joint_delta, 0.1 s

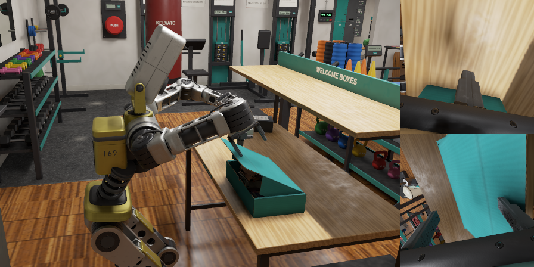R joints 118 23 -102 110 82 -80 -1, 468 -45 229, 53 -2 -85, -85 3 -53, 101. L joints 105 38 -119 78 106 -74 -56, 529 247 81, 0 0 -100, 100 -2 0, 0. Torso joints 315. Base. Camera -67 -1321 750, 23 91 -33, 97 -24 2

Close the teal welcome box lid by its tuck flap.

R503502503515502495512501 B505500500
